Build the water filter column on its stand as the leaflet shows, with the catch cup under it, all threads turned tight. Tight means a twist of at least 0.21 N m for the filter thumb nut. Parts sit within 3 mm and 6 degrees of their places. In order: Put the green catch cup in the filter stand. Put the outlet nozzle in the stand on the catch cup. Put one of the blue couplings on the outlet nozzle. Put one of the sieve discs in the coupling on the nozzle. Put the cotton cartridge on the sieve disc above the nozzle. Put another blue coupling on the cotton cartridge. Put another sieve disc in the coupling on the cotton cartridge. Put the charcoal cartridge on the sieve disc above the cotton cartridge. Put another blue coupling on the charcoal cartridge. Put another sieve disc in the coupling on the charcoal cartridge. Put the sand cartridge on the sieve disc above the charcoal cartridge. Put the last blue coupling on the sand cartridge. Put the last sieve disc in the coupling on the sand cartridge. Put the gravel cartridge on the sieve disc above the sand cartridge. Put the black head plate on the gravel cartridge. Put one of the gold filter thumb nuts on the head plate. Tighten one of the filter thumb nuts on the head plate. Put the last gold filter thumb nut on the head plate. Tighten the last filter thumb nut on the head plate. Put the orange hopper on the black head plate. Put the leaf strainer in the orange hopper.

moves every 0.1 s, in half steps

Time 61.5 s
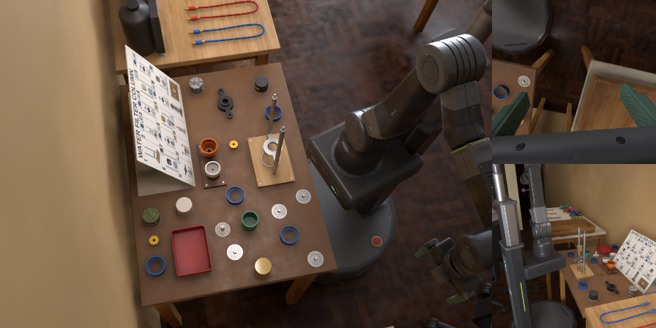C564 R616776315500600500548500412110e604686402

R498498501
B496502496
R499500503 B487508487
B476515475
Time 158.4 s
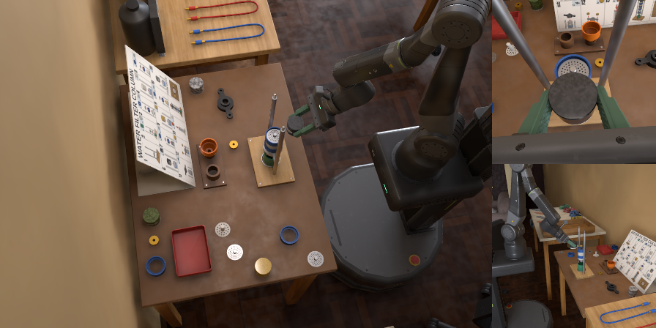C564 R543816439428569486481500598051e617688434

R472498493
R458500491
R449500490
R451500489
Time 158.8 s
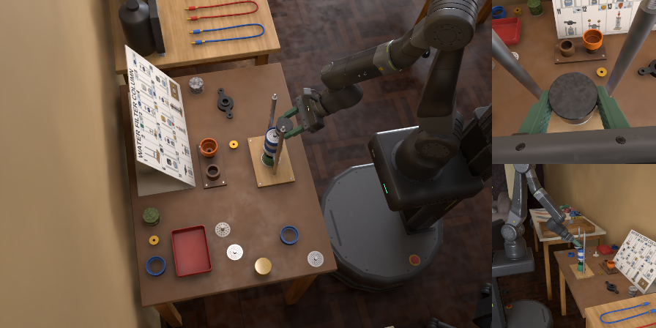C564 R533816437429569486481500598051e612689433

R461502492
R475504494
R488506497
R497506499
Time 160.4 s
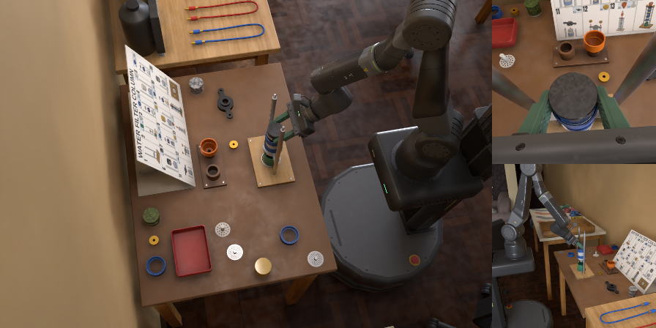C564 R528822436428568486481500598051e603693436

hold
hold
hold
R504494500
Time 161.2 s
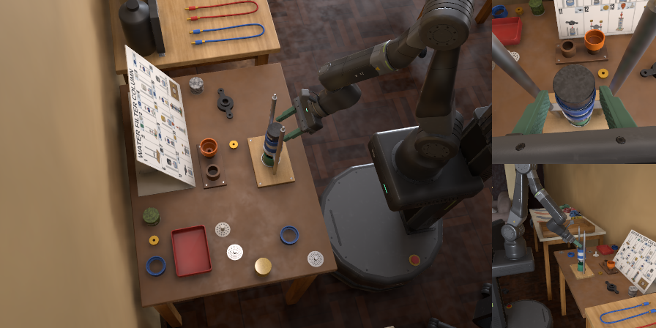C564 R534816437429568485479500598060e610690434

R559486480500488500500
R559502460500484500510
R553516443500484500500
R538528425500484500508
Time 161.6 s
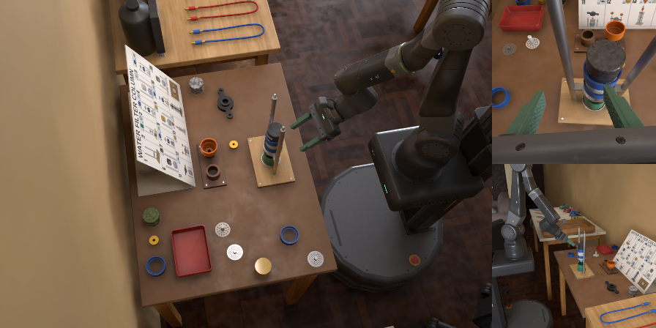C564 R546818427431568477469500595078e616688432

R522538413500482500500
R506546407500480500504
R494548406498480501500
R489550408498482501500
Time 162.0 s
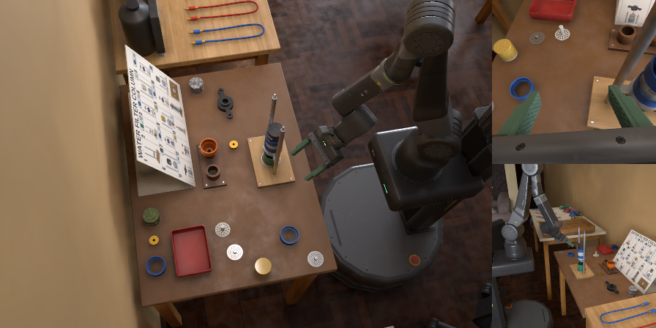C564 R547828407434568468456500590082e601693432

R487554409498482501500
R486556412500482500500
R486558412500482500500
R490560412498482501500
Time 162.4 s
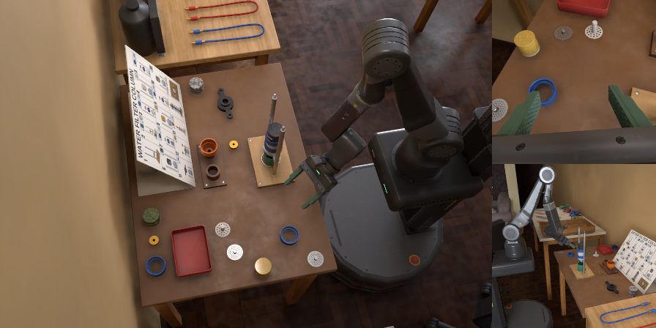C564 R544840388439569460445500583082e580705425

R494562415498484501500
R495558423498484501500
R500552434500486500500
R503542448500490500500
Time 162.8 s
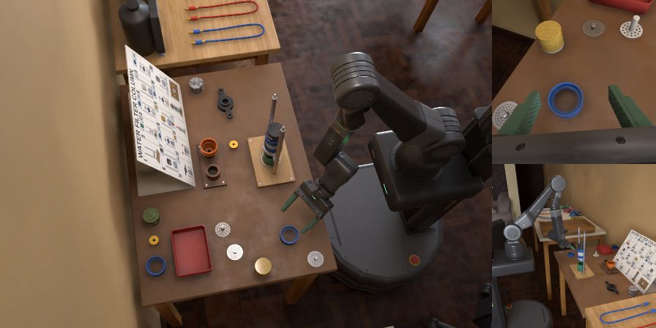C564 R544852373444569454436500577082e566718413

R504528465498494501500
R502516481498496501500
R504506494
hold
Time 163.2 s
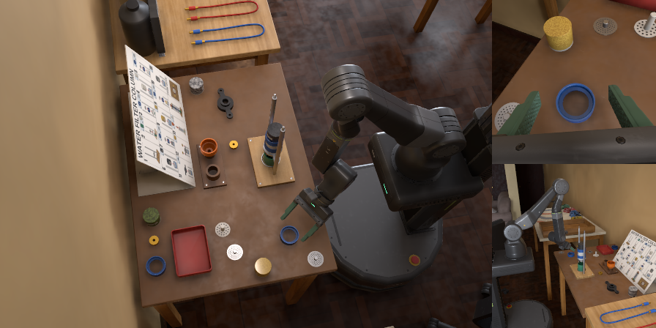C564 R544855369445568452435500576082e562723408

R502498499
hold
R499504498
R497512497
R495526494
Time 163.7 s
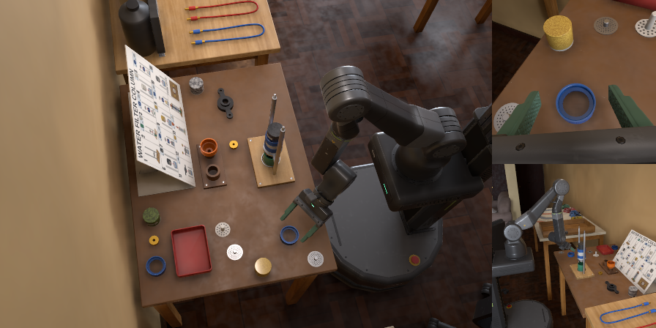C564 R544857369445568452435500576082e561725408

R492540493
R492544493
R496538495
R499530498
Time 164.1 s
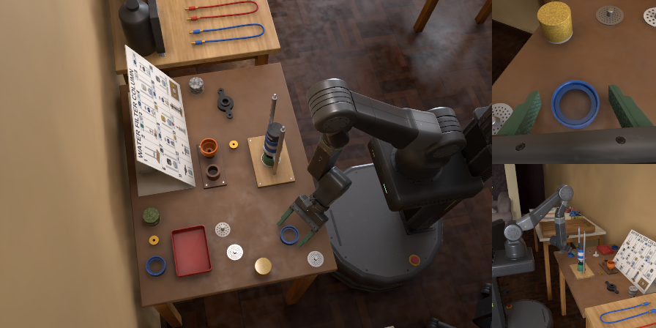C564 R542865367445568452434500576082e554735406

R501522502
R501512502
hold
R502500499
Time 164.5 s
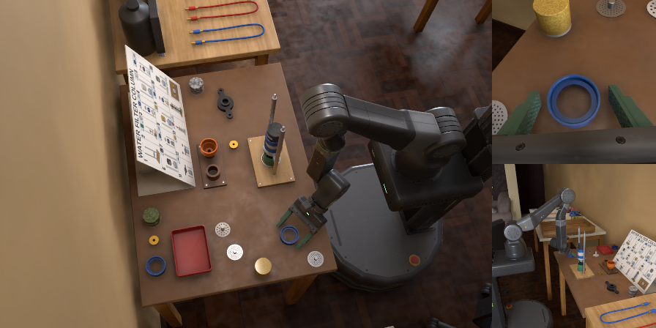C564 R542869367445568452435500576082e552738406

R502500499500500500466
hold
hold
hold
hold
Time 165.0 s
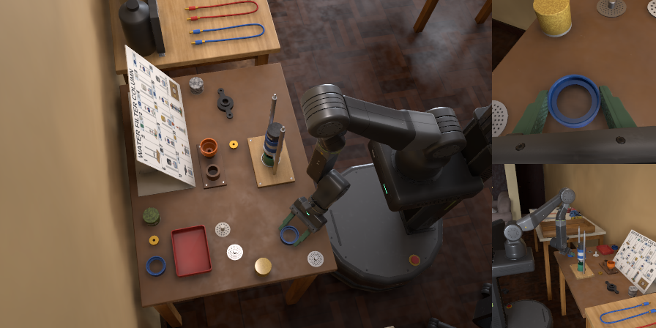C564 R542869367445568452435500576059e552739405

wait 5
R503498501
hold
hold
hold
R501484502
R502468504
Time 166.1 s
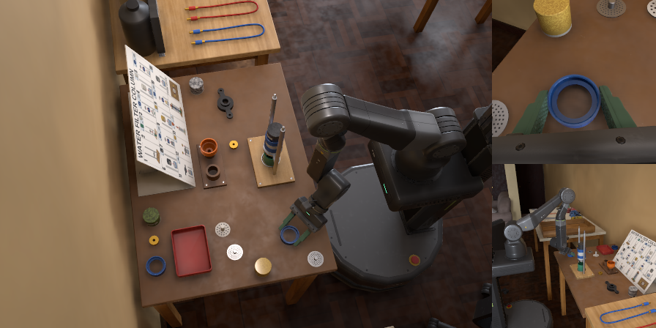C564 R542868367445568452435500576059e552737406

R505448520
R509436540502502499500
R514428560501504497500
R517426571501506497500
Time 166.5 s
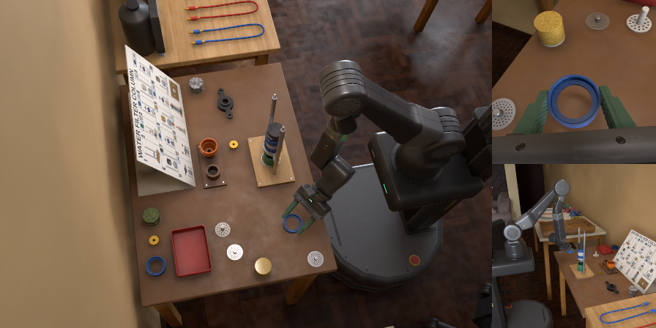C564 R543855375445569453436500577059e562722414

R516426578500508500500
R518430582500510500500
R519432584502512499500
R518432587502514499500
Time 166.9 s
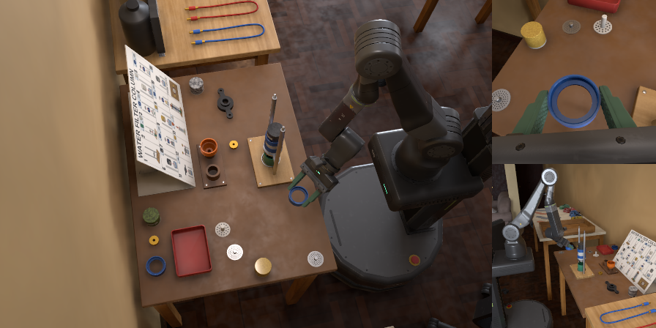C564 R547839393442569457441500581059e580705427

R516434587500516500500
R517436589500518500500
R515438590502522499500
R509438592502524499500
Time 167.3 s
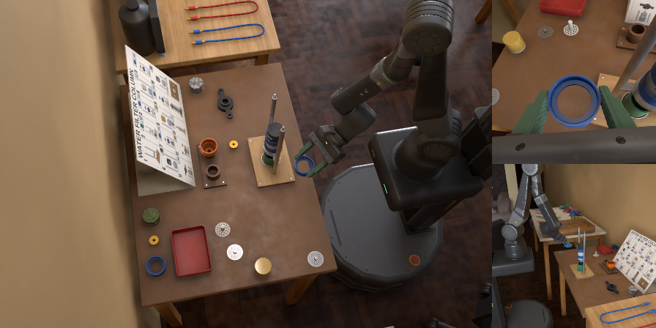C564 R550825412437569465452501588059e604692432

R502440596501526502500
R493442596501528502500
R481452583500528500500
R468462570500526500500
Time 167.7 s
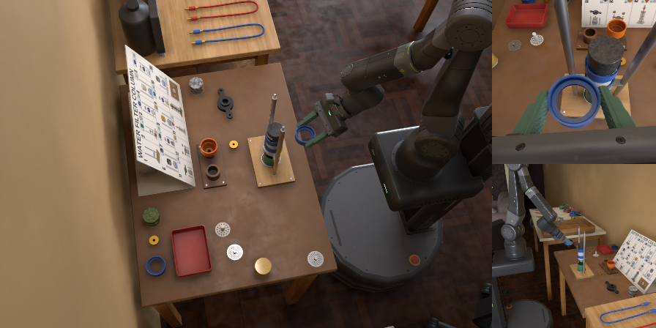C564 R549813432431569478470501595059e623686430

R464476547501520502500
R470486527501514502500
R483494510
hold
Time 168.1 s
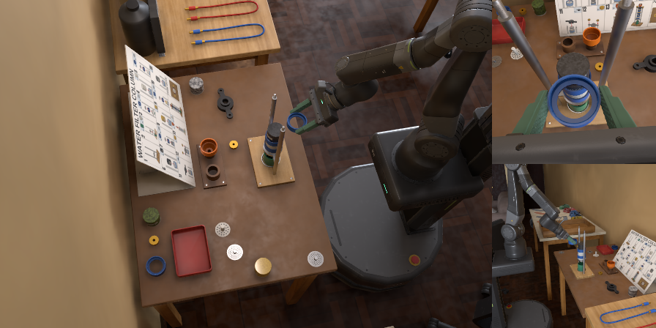C564 R543810439428568486480500598059e624686429

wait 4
R501500497
hold
hold
hold
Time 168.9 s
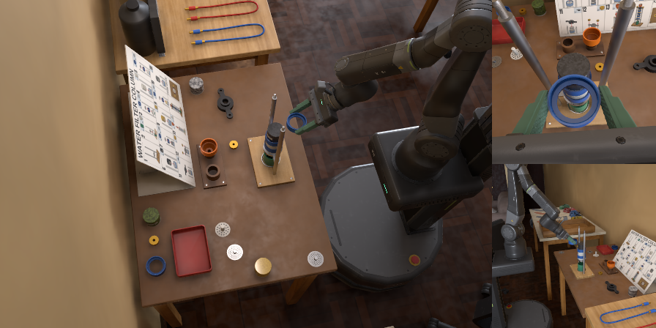C564 R543810439428568486480500598059e624686429

R486500498
R471500494
R456500490
R448500488
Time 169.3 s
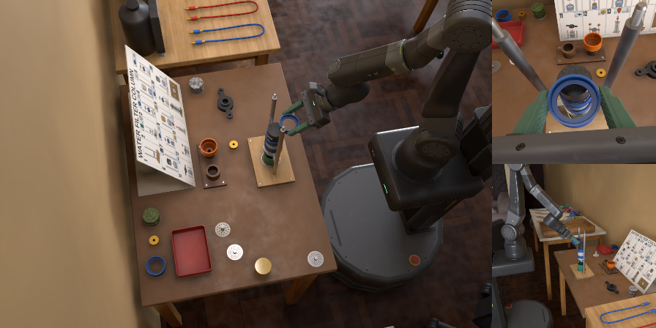C564 R536810437428568486480500598059e620687430

R449500490500502500500
R459502492
R476504496
R488508497
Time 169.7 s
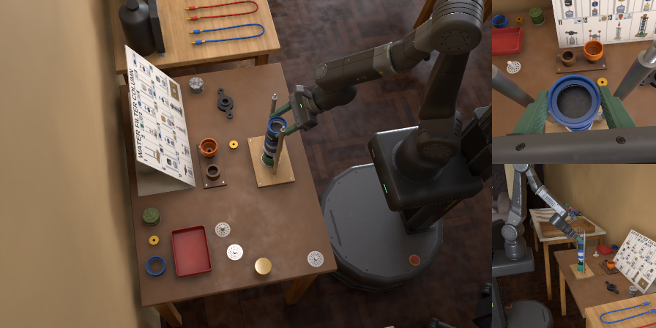C564 R528811436428568486481500598059e614688430

R497510499
R500510500
R502512499
R502514499
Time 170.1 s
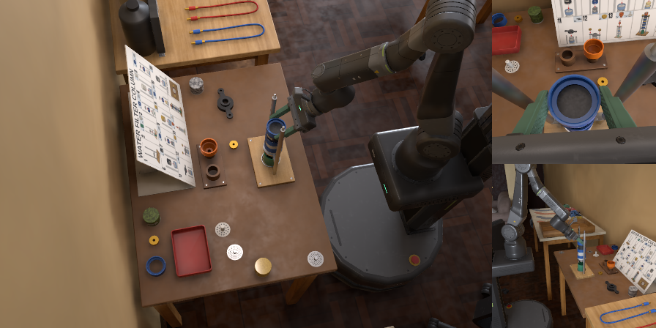C564 R528814436428568486481500598059e611689431

R502512499
R502508499
hold
R502502499
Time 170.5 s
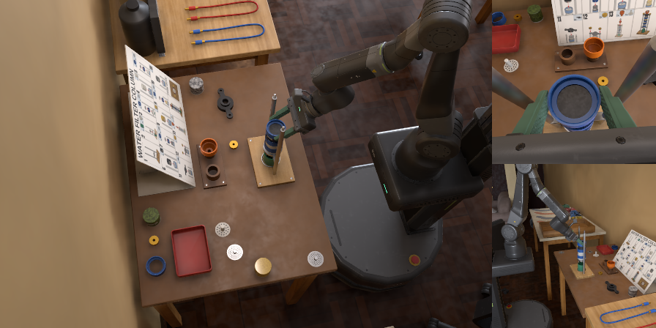C564 R528816436428568486481500598059e609690432

hold
hold
R502500499
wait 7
R502500499500500500510
R502500499500500500507
hold
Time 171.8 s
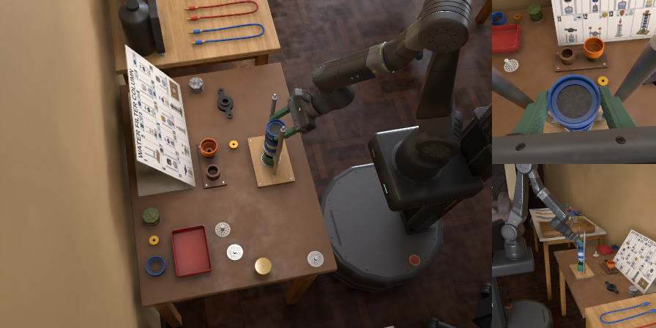C564 R528816436428568486481500598059e609690432

hold
hold
hold
R502496499
R512490501
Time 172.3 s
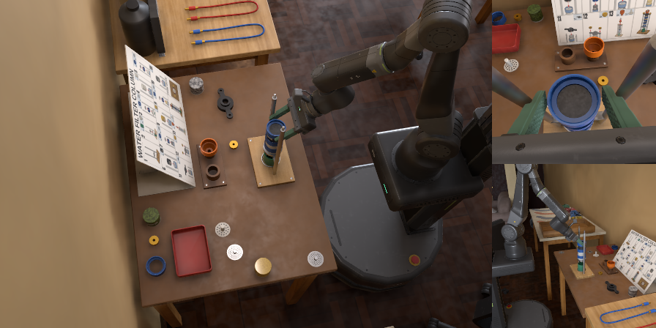C564 R528816436428568486481500598066e609690432

R523480503
R536470501500498500500
R543466493500494500496
R549474473502490499500
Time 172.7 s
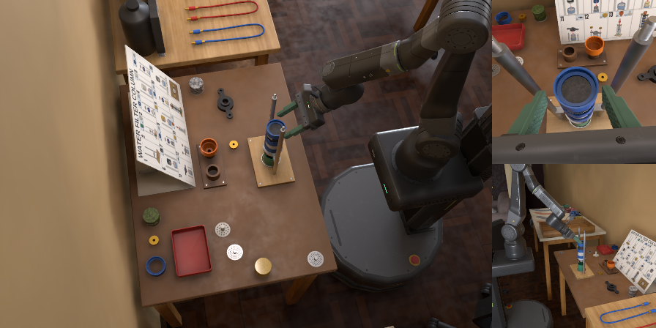C564 R535810436429568485479500598066e619687429

R549486449502486499487
R545500425500484500500
R533514408500482500491
R513528399500482500500
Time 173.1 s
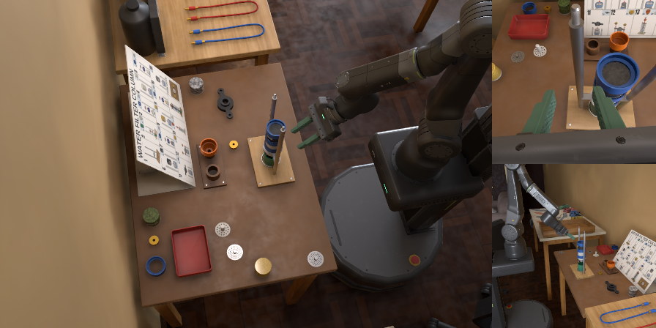C564 R544810421431568477468499595044e627685425

R495538399498482501500
R480544404497482499500
R467548409499482498500
R459552415500482500500
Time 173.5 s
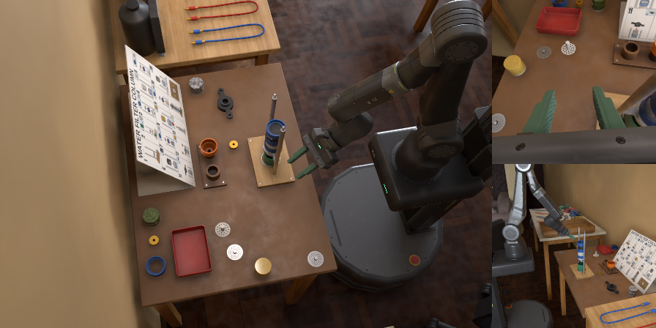C564 R541819400435569469456500590044e611689422

R453554421498484501497
R445554424498484501500
R442554427498484501500
R440554431498484501500
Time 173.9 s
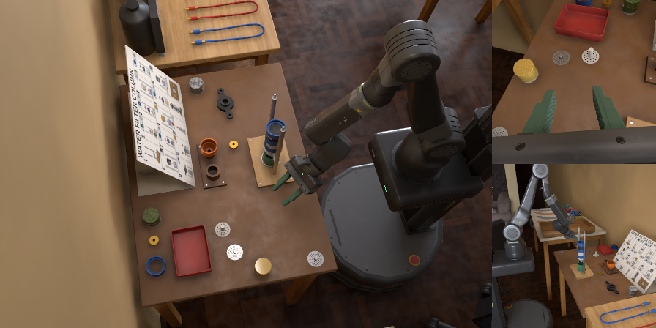C564 R530830384439569461446500584043e589699417

R438554432500484500500
R437554434500484500500
R436554437498486501500
R435554440498486501500
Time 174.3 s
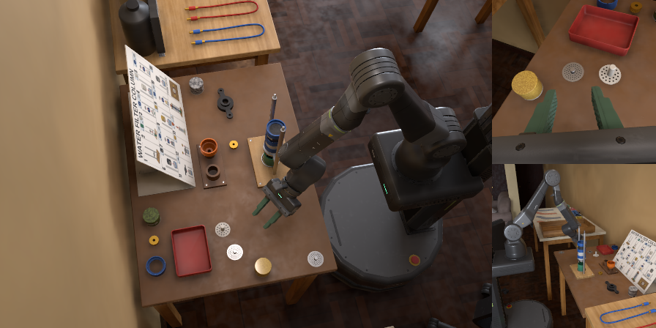C564 R516842369444569454437500577041e573711408

R437552443501486502500
R443546452501488502500
R451538461500490500500
R465526472500492500500
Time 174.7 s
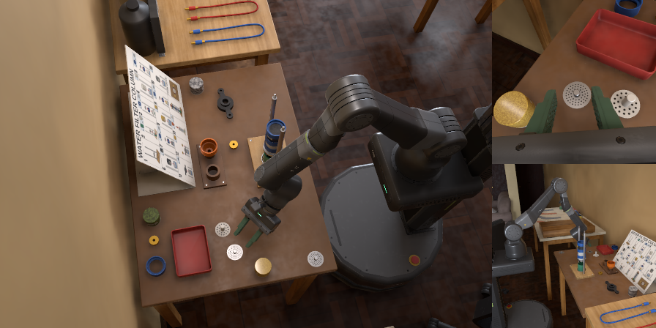C564 R503853358448569449430500571041e563723400

R478514481
R490506493
hold
hold
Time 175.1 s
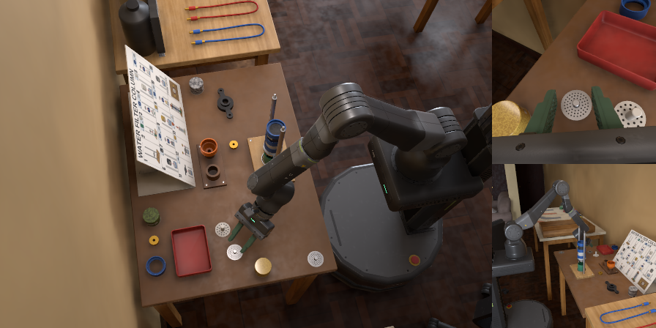C564 R500855356449569448428500570041e561726398

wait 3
R503496501
hold
hold
R501500502
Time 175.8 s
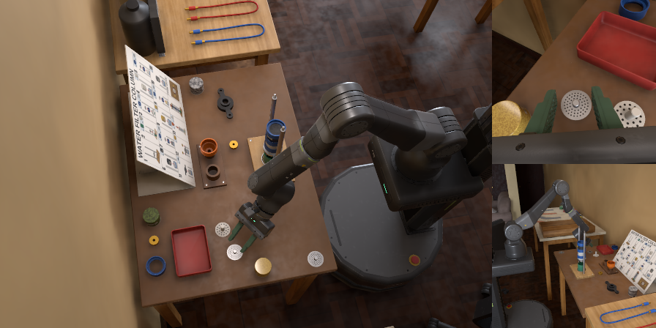C564 R500855356449569448428500570041e562726398

R497508499
R496518495
R494534492498498501500
R494544492
